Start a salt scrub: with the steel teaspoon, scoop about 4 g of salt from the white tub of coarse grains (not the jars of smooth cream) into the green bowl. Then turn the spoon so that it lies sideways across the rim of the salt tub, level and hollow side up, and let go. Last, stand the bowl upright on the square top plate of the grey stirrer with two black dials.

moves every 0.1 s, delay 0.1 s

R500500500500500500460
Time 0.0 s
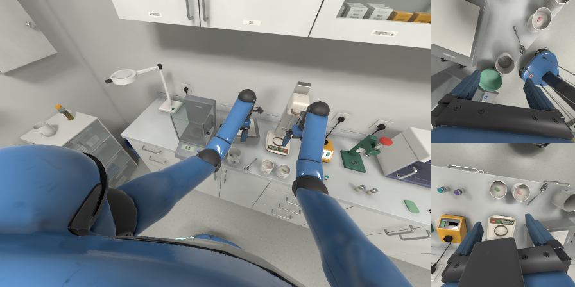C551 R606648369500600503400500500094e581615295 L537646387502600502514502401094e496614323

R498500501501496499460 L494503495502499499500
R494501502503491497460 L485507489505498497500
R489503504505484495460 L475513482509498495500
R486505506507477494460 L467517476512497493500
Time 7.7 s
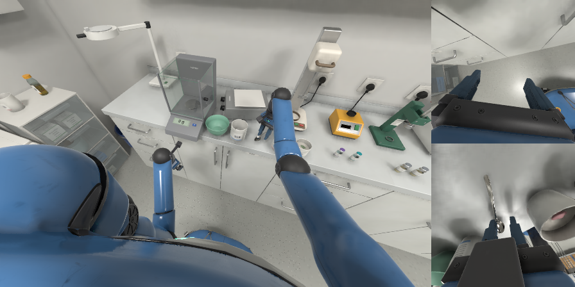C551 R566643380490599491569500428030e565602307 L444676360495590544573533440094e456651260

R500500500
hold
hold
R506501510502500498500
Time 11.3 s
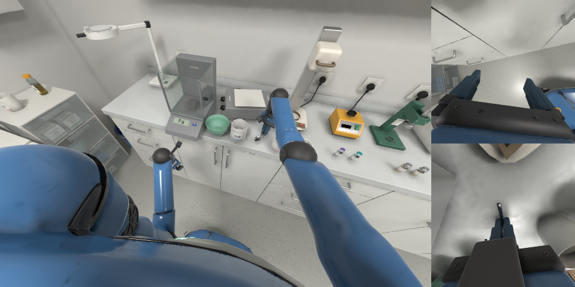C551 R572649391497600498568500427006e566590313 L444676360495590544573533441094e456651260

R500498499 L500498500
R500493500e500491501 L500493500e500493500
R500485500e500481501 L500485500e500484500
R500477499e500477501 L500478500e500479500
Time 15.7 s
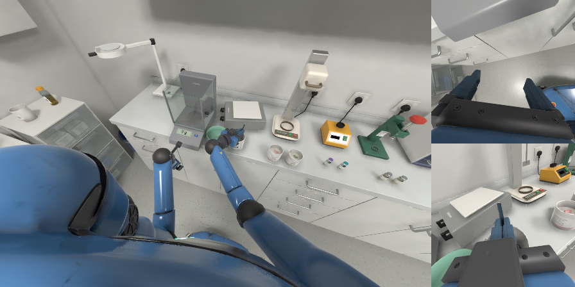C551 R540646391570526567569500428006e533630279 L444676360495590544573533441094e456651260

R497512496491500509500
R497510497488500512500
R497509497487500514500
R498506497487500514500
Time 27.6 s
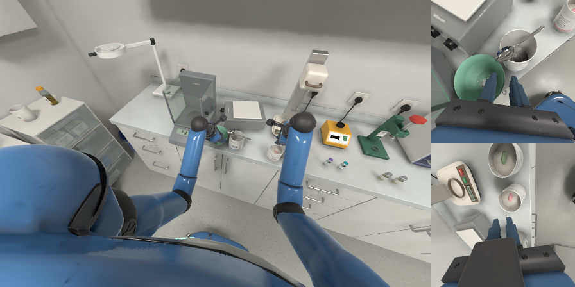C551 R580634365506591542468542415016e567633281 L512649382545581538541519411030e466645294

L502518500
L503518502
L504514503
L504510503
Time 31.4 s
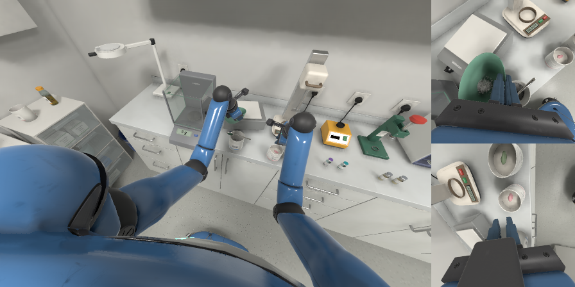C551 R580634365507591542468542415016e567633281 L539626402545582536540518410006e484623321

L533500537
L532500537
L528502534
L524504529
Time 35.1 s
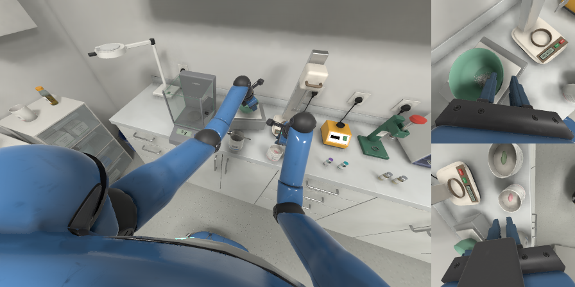C551 R580634365506591542468541415016e567633281 L556626423543582538541519411030e494601332

L478474467497497511500
L481479472497497510500
L486486480498498508500
L492493489
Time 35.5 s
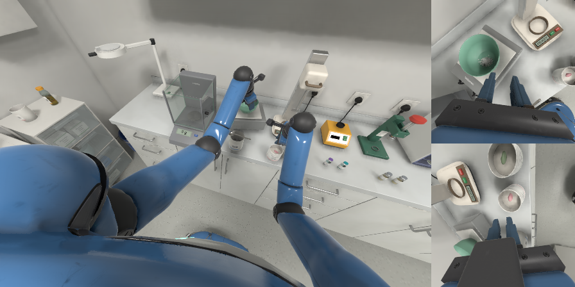C551 R580634365506591542468542415016e567633281 L547616411529588537542523412048e496605330

hold
L500499500499499501500
L500499500
hold
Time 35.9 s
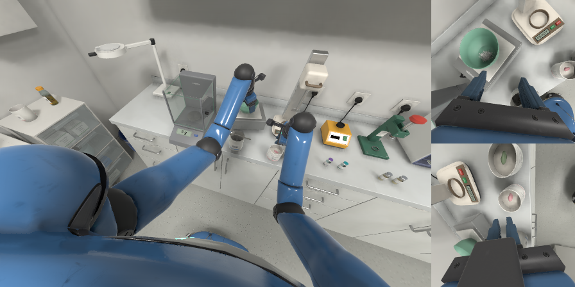C551 R580634365506591542468542415016e567633281 L546615409527589536543523412070e496605329

hold
hold
hold
hold
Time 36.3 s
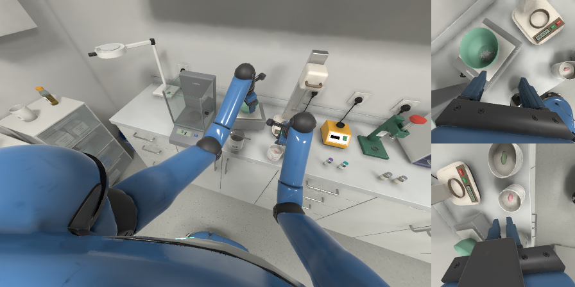C551 R580634365506591542468542415016e567633281 L546615409526589536543523412070e496605329

hold
hold
hold
hold
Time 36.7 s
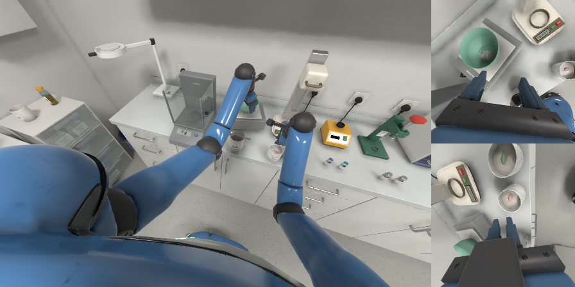C551 R580634365506591542468542415016e567633281 L546615409526589536543523412070e496605329

done
